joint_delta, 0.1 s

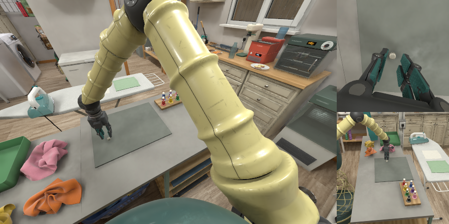R joints 132 -8 35 97 -32 -42 58, 692 141 68, 1 0 -100, -5 -100 0, 31. Torso joints 568. Base. Camera 129 -31 626, 71 -28 -65, -37 -93 0

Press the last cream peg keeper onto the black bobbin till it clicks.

R500501500500500500499500 B500500500
